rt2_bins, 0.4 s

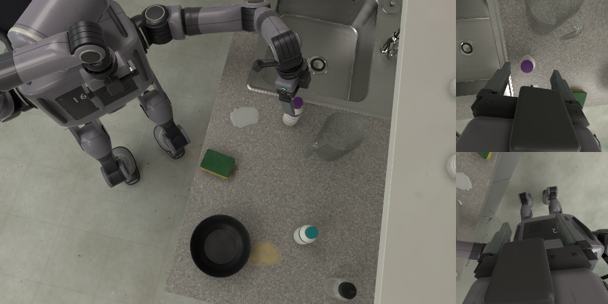R 275 47 461, 0 0 -100, 0 -100 0, 94. L 474 468 343, 29 18 -94, 50 -86 -1, 85. Camera 747 58 1227, -26 17 -95, 53 85 1

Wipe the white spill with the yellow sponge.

0 128 128 128 128 128 128 0 124 63 122 130 123 133 24
